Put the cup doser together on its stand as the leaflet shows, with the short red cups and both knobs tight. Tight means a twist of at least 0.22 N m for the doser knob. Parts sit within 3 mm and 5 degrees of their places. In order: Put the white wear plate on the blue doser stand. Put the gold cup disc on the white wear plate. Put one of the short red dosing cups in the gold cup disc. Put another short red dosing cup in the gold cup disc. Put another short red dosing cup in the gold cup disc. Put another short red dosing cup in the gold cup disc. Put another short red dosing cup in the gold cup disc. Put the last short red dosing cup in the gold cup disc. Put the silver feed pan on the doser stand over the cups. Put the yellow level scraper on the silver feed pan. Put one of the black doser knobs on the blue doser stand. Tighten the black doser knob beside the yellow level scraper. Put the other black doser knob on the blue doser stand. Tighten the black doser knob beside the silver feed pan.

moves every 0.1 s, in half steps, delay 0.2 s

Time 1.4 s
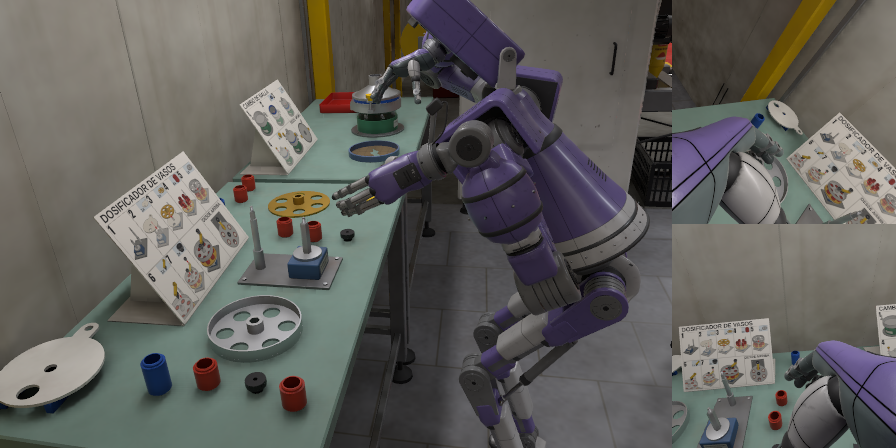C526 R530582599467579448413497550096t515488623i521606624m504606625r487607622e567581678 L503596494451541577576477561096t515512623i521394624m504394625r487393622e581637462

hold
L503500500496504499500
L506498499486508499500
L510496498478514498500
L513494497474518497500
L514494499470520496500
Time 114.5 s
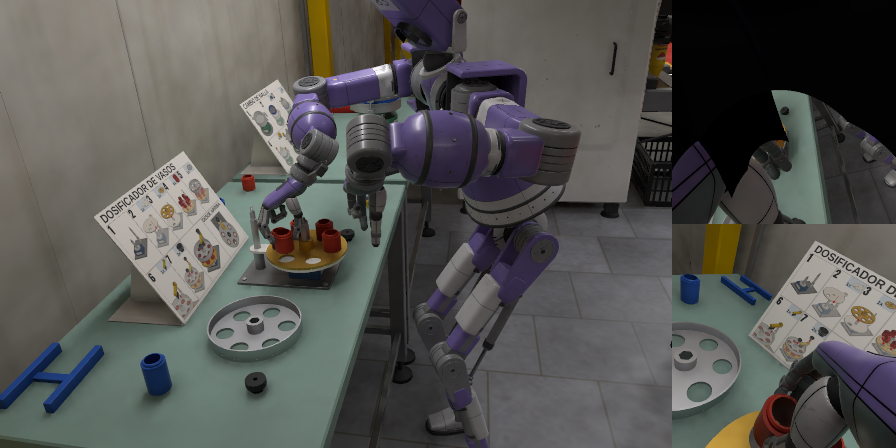C526 R456645542501599484401500490038t514520625i524573626m507573625r490543556e476584627 L506612476500600500513500401051t515486625i524420625m506420626r490460566e576576463

R502516501
R500512500
hold
hold
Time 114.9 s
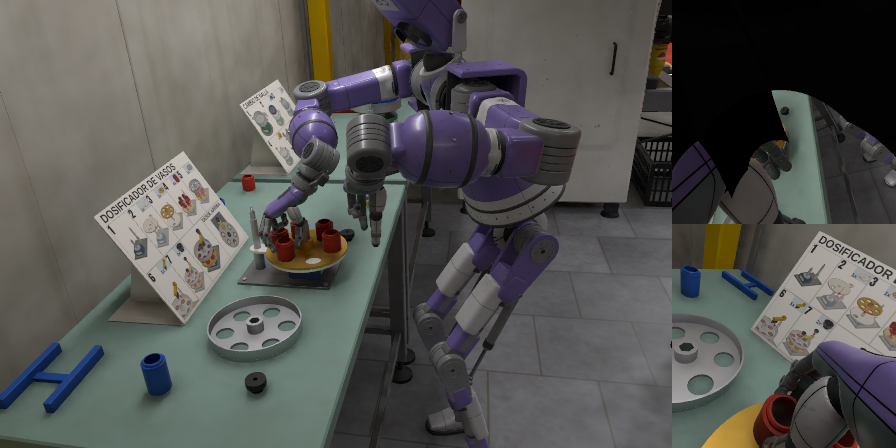C526 R456651542501599483401500490038t515520625i524573626m507573625r490543556e476588627 L506612476500600500513500401051t515486625i524420625m506420626r490460566e576576463

Rt501511498i499496499
hold
Rt501506499i499498499m500497499
Rt499500500i500500501m500499500
R500500500t500499500i500501500m500501500
R500498500t500498500i500501500m500502500
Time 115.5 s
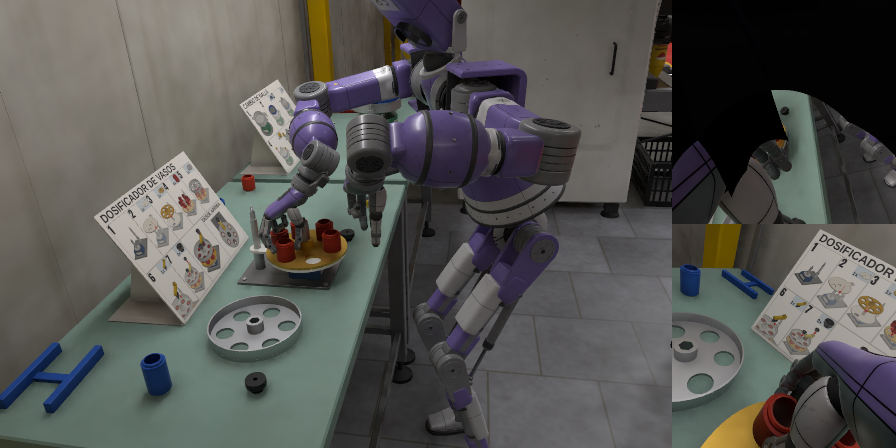C526 R456651542501599484400500490039t515519624i524573625m507573625r490543556e476588627 L506612476500600500513500401051t515486625i524420625m506420626r490460566e576576463

Rt500498500i500502500m500502500
R500498500t500497500i500503500m500503500
Rt500496500i500506500m500504500r500498504
Rr500497506
Ri500503500r500497507
R500484500r500499506
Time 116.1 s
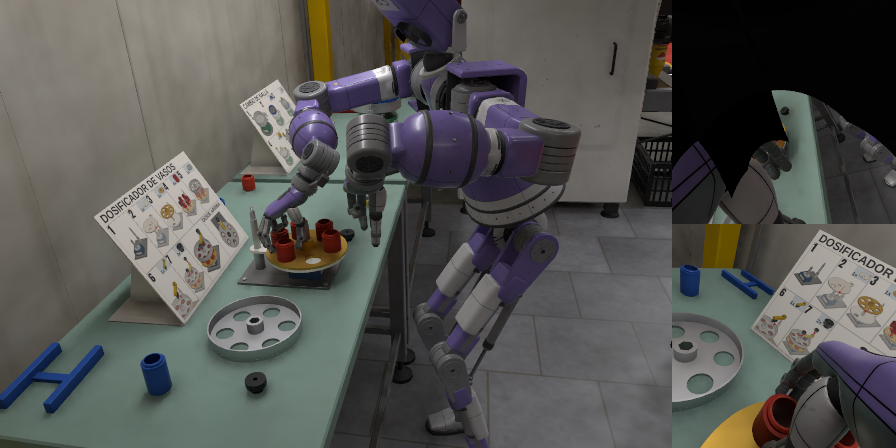C526 R456651542501599484400500490049t515515625i524578626m507578625r490542558e476588627 L506612476500600500513500401051t515486625i524420625m506420626r490460566e576576463

R500454500
R500424500
R500406500r500500501
R500398500r500500501
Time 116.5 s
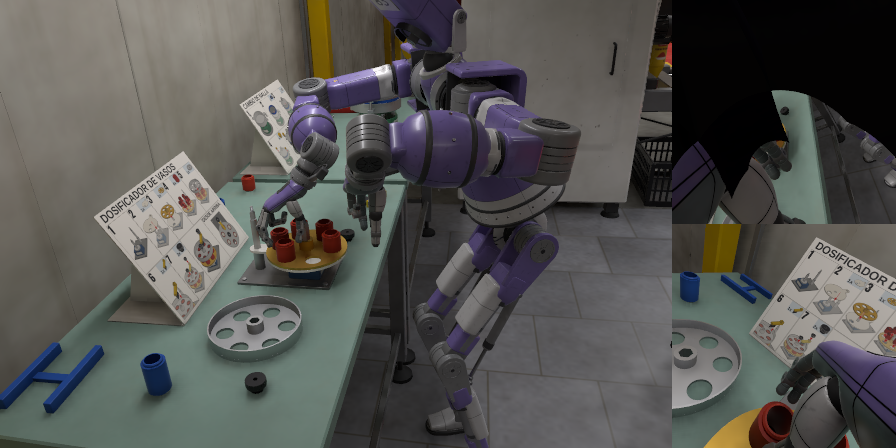C526 R456645542501599483401499490052t515513624i524580626m507579625r490540565e476586627 L506612476500600500513500401051t515486625i524420625m506420626r490460566e576576463

R500392500
R500400500
R501420498
R500452500
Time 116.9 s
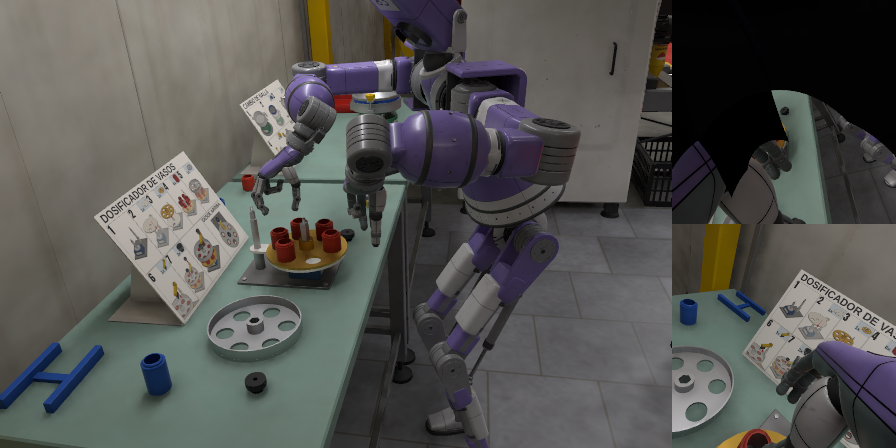C526 R456623542501599483400499490052t515513624i524580626m507579625r490540566e475574628 L506612476500600500513500401051t515486625i524420625m506420626r490460566e576576463

R498478499
hold
hold
hold
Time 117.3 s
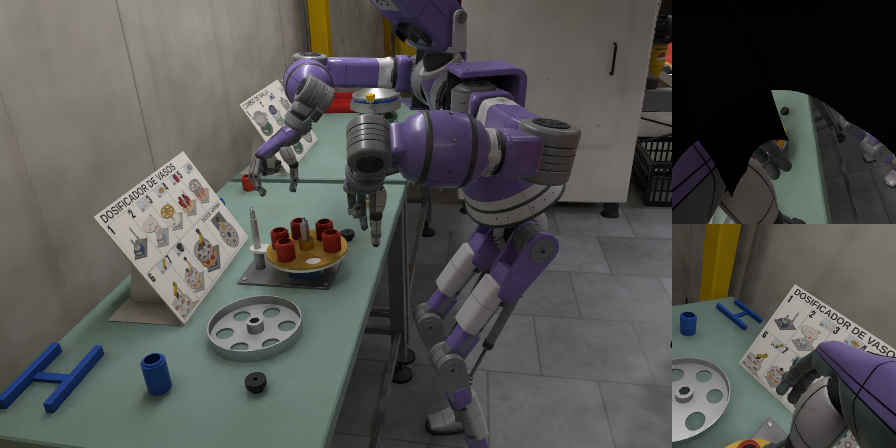C526 R456615542501599484400500490052t515513624i524580626m507579625r490540566e476568629 L506612476500600500513500401051t515486625i524420625m506420626r490460566e576576463

hold
R503502500500500497500
R506506499496502492500
R509510502494506485500
R513514503491508480500e498508512
R519516502488510474500e499508514
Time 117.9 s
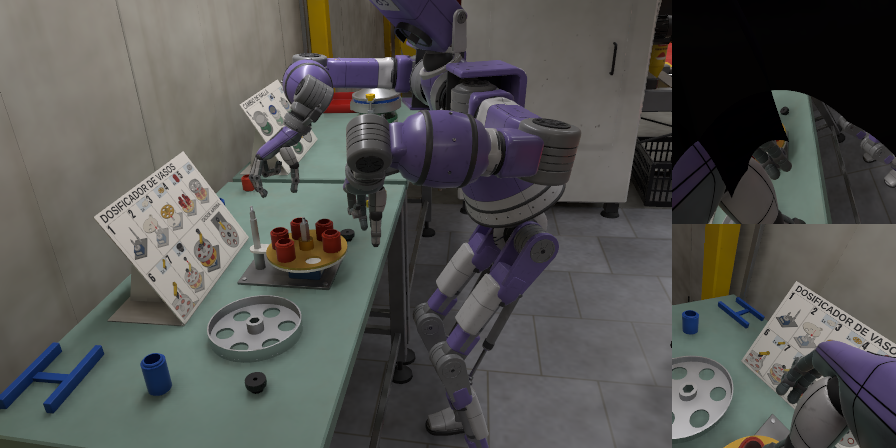C526 R457615542505598482400503491052t515513624i524580626m507579625r490540566e476568629 L506612476500600500513500401051t515486625i524420625m506420626r490460566e576576463

R523518501486514467500e498512519
R526516500482518459500e498516519
R531516500479520454500e498520522
R533510498477524450500e498522527
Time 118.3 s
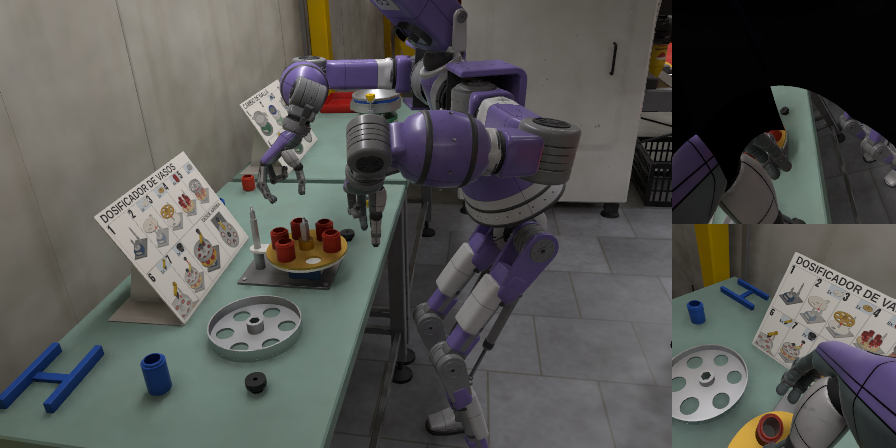C526 R462619542523593472403523499052t515513624i524580626m507579625r490540566e475570631 L506612476500600500513500401051t515486625i524420625m506420626r490460566e576576463

R534506497476528444500e499524530
R534498497474532437500e499528533
R532486496472536433500e501528537
R527476496473540426500e502530538
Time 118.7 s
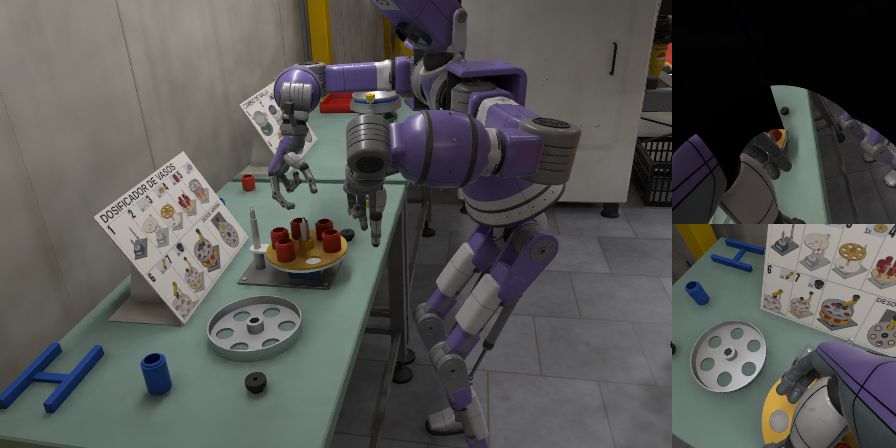C526 R469620541544577454416553507052t515513624i524580626m507579625r490540566e475575637 L506612476500600500513500401051t515486625i524420625m506420626r490460566e576576463

R519466495471542422500e505532541
R508456496471546416500e507534542
R494448501472548412500e510534545
R479440506473550407500e511536546
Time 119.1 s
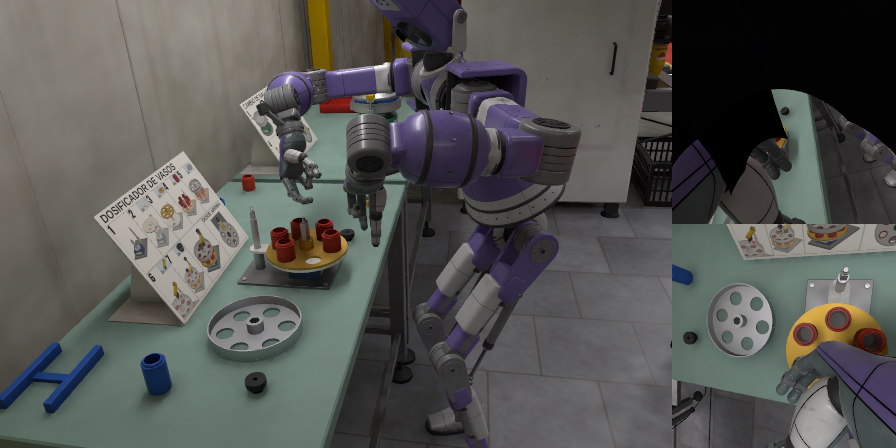C526 R476612538557530423464593510052t515513624i524580626m507579625r490540566e475581644 L506612476500600500513500401051t515486625i524420625m506420626r490460566e576576463

R460434514474552403500e513536547
R440434523473554397500e517538548
R422438534473552395500e520536551
R405444549473550392500e523534550
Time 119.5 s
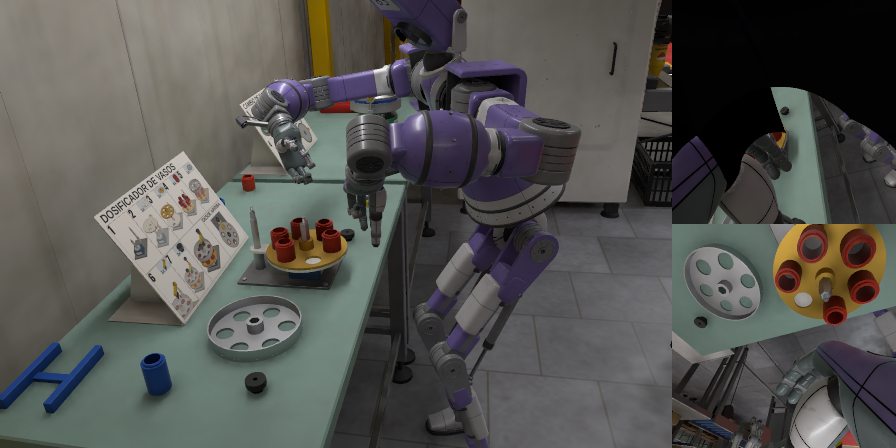C526 R469597539527483405532594492052t515513624i524580626m507579625r490540566e478588654 L506612476500600500513500401051t515486625i524420625m506420626r490460566e576576463

R390456564472550386500e526536550
R380468580469550384500e529534553
R373486594468546382500e532532552
R371502609463544384500e533526551
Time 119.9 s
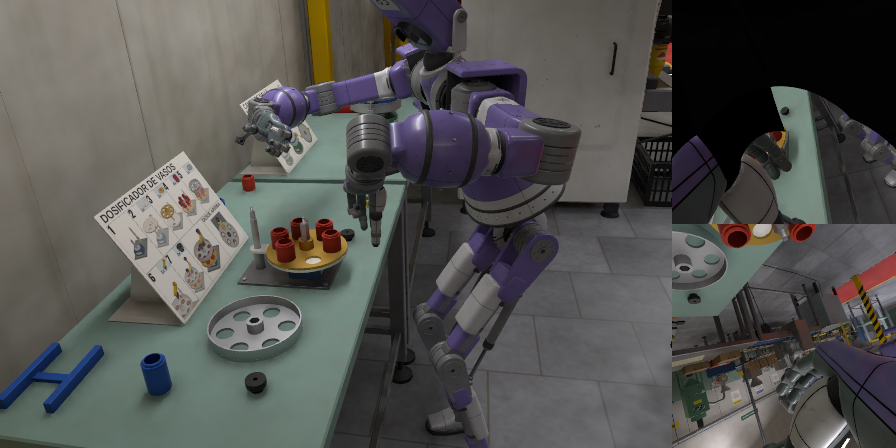C526 R446586550468466412580541455052t515513624i524580626m507579625r490540566e482594664 L506612476500600500513500401051t515486625i524420625m506420626r490460566e576576463

R374516621462542386500
R375532638457544386500
R382544649455546395500e541524547
R388554667457550402500e543516549
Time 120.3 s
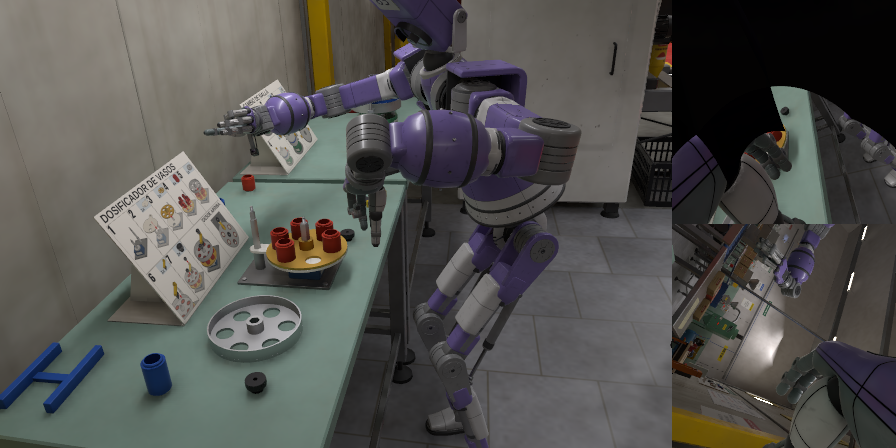C526 R418588575424494435562461432052t515513624i524580626m507579625r490540566e489599675 L506612476500600500513500401051t515486625i524420625m506420626r490460566e576576463

R395558683464558415500e543512546
R404564706476566428500e545514545
R427556710499564445500e542512540
R455546702522556458500e539510535
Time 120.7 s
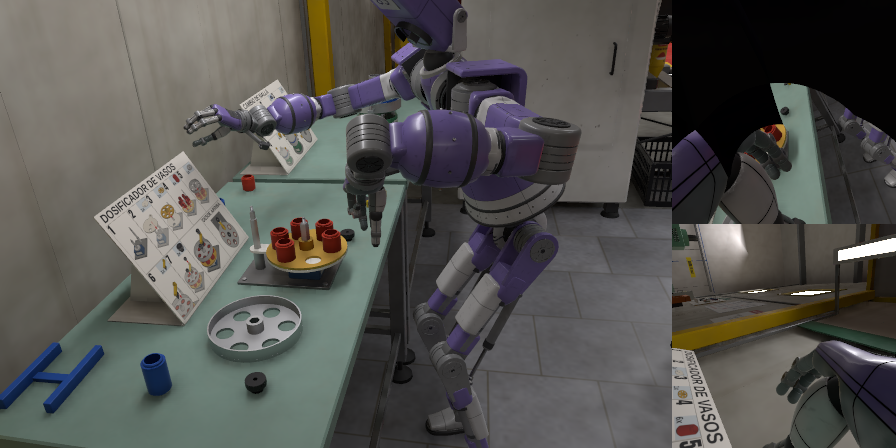C526 R395601612414535463494421440052t515513624i524580626m507579625r490540566e497603685 L506612476500600500513500401051t515486625i524420625m506420626r490460566e576576463

R479534685537542468500e537508528
R500526666543530473500e529506521
R517520646546518473500e527504520
R529516628544508474500e523500519
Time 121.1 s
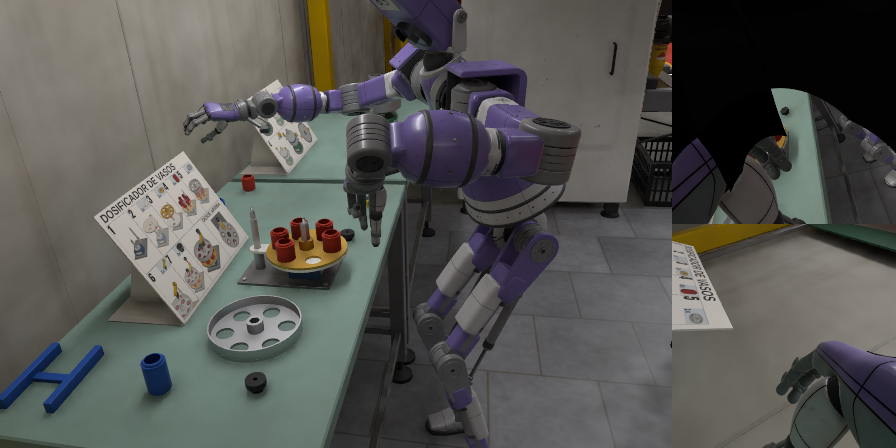C526 R387611653421561501451438439052t515513624i524580626m507579625r490540566e505603692 L506612476500600500513500401051t515486625i524420625m506420626r490460566e576576463

R538510612539500475500e522496518
R544506594533494478500e521496515
R547504581529490480500e520498514
R548502568525486482500e517496514
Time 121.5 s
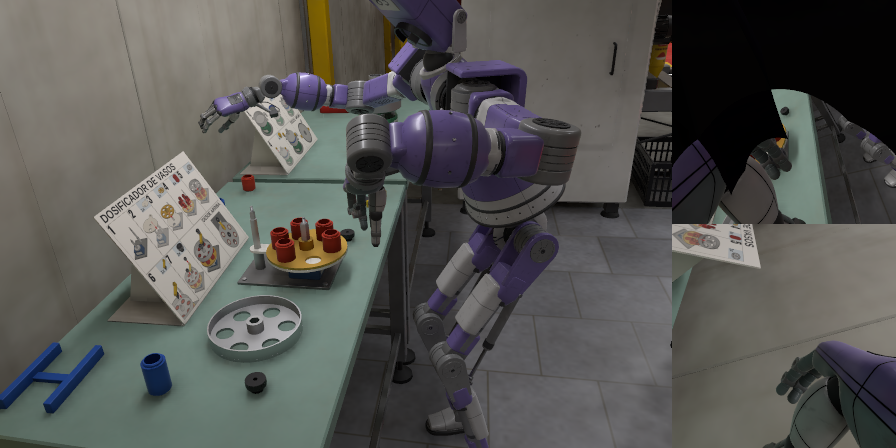C526 R393614677432570522440464428052t515513624i524580626m507579625r490540566e510603696 L506612476500600500513500401051t515486625i524420625m506420626r490460566e576576463

R545498555521484484500e514494511
R544494547519482487500e514494511
R539494538515482489500e511494509
R534496531512484492500e509496508
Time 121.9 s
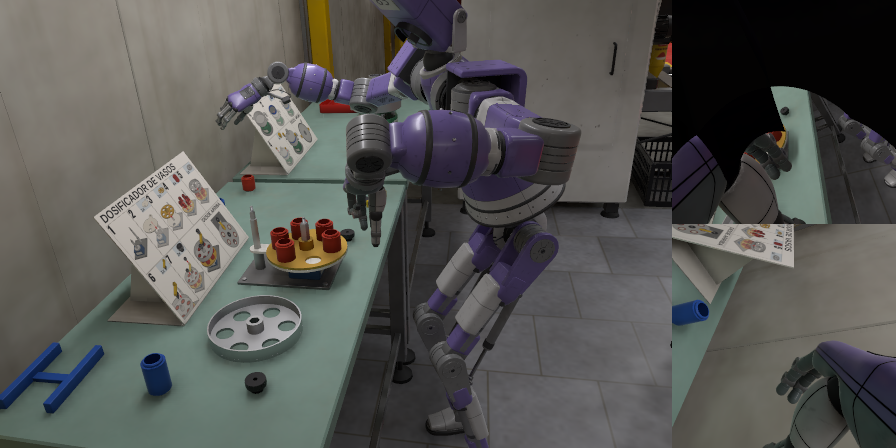C526 R405614693439573529446488417052t515513624i524580626m507579625r490540566e515603699 L506612476500600500513500401051t515486625i524420625m506420626r490460566e576576463

R531490526509486495500e508496506
R524494518507488495500e506496505
R518496512505490497500e502496504
R511496509504494498500e502498501
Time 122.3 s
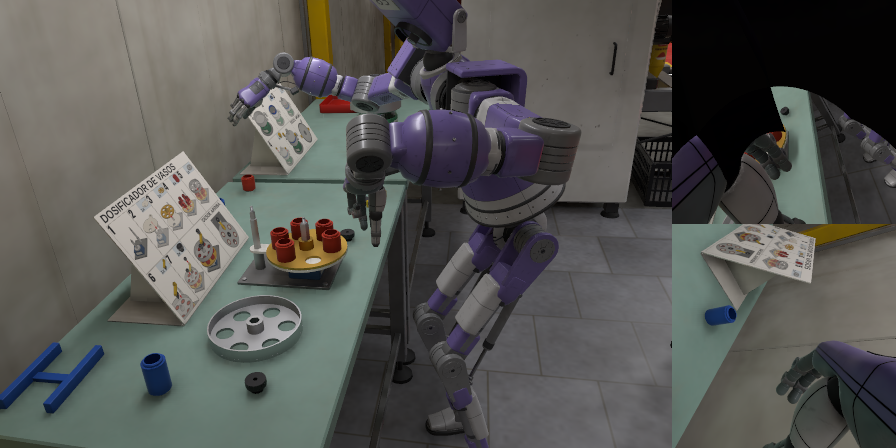C526 R412613699439574528455497411052t515513624i524580626m507579625r490540566e517602701 L506612476500600500513500401051t515486625i524420625m506420626r490460566e576576463

hold
hold
hold
R500526500t500497500i499503500m500503500
R501554498
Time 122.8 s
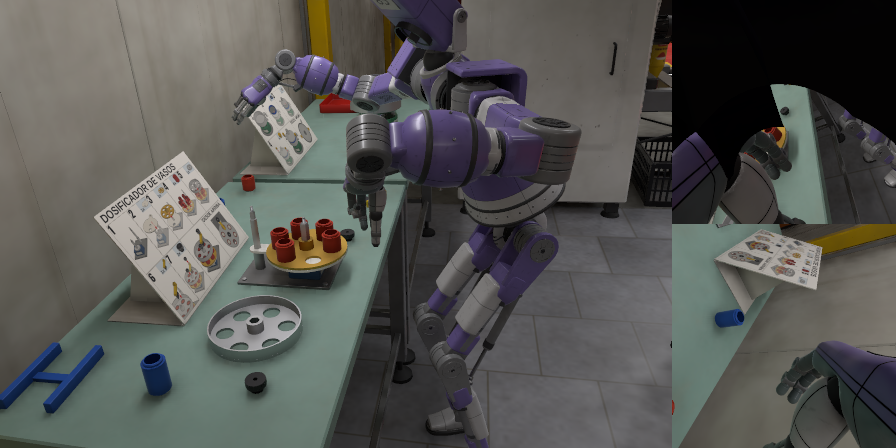C526 R414612701439574527459500409052t515513624i524580626m507579625r490540566e518602701 L506612476500600500513500401051t515486625i524420625m506420626r490460566e576576463

R501580498t500498500i500502500
R502592501
R502600501501498498500
R500600500
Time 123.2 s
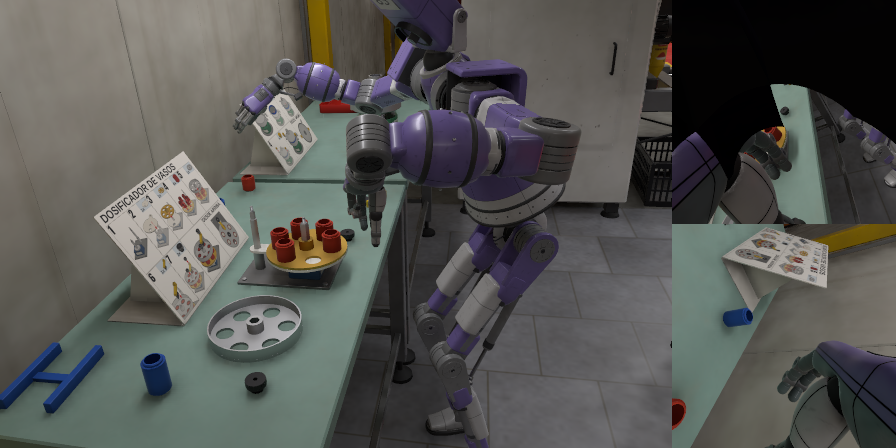C526 R414622700439574527459500409057t515511624i523583626m507582625r490540566e520605701 L506612476500600500513500401051t515486625i524420625m506420626r490460566e576576463

R500596500500500500500
R500596500
R500574500
R501554498
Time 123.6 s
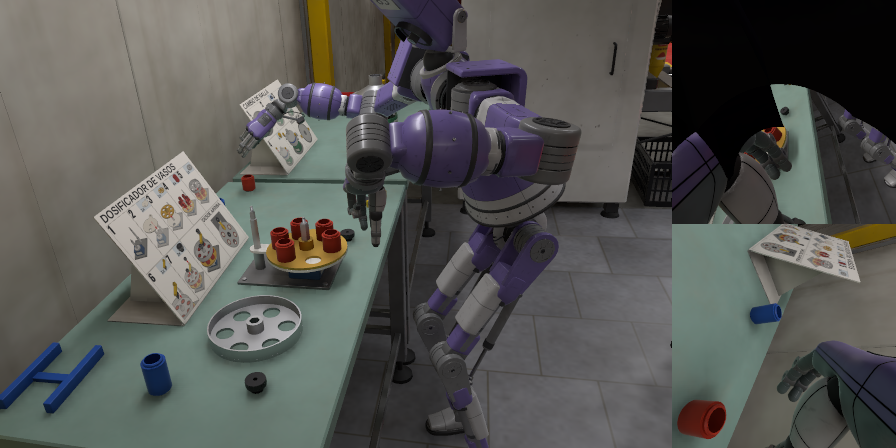C526 R414640700439575527460500409057t515511624i524583626m507582625r490540566e522614698 L506612476500600500513500401051t515486625i524420625m506420626r490460566e576576463

R501530498
hold
hold
R500500500
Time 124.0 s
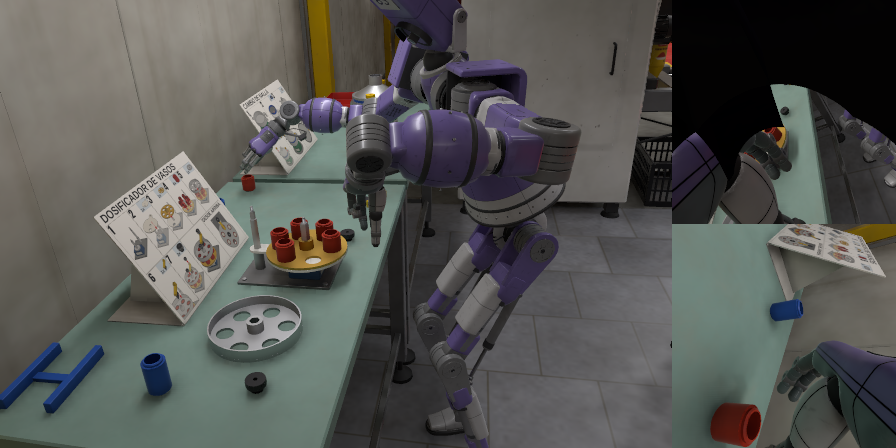C526 R414654700439574527459500409057t515511624i524583626m507582625r490540566e522619695 L506612476500600500513500401051t515486625i524420625m506420626r490460566e576576463

R499504502
R495518503
R489534504
R485546506
R484546507
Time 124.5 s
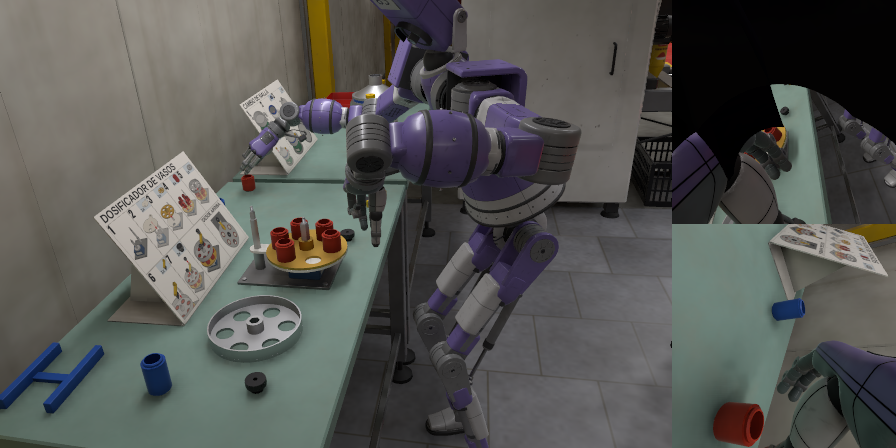C526 R414656701439574527459500409057t515511624i524583626m507582625r490540566e521619694 L506612476500600500513500401051t515486625i524420625m506420626r490460566e576576463

R486544507
R489536504
R493522502
R497508500
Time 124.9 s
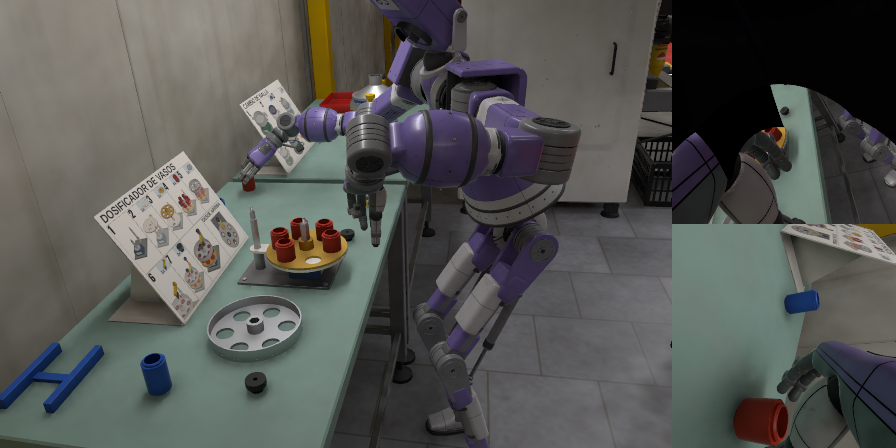C526 R411665702439575527459500409057t515511624i524583626m507582625r490540566e516621689 L506612476500600500513500401051t515486625i524420625m506420626r490460566e576576463

hold
hold
hold
hold
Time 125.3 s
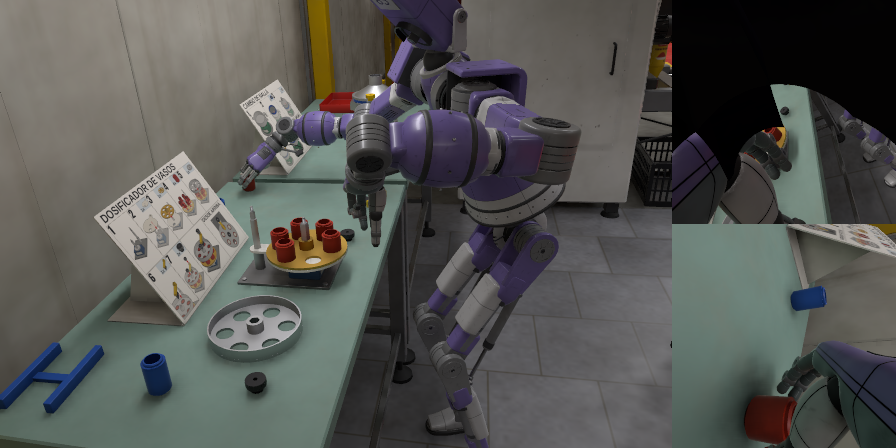C526 R410668702439574527459500409057t515511624i524583626m507582625r490540566e514621688 L506612476500600500513500401051t515486625i524420625m506420626r490460566e576576463

R500500503
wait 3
Rt500506500i500495500m500495500
hold
Ri500495500m500495500
